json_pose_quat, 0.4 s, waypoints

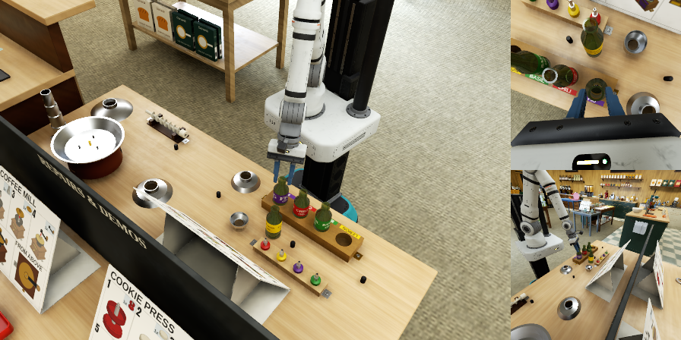R 368 217 129, 27 19 -94, 58 -81 1, 33. Camera 1032 822 1086, -47 -52 -72, -76 66 2
{"arm": {"position": [0.368, 0.217, 0.129], "rotation": [0.048, -0.939, -0.303, -0.159], "gripper": 0.033}}

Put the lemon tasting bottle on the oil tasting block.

{"arm": {"position": [0.371, 0.219, 0.150], "rotation": [0.048, -0.939, -0.303, -0.158], "gripper": 0.046}}
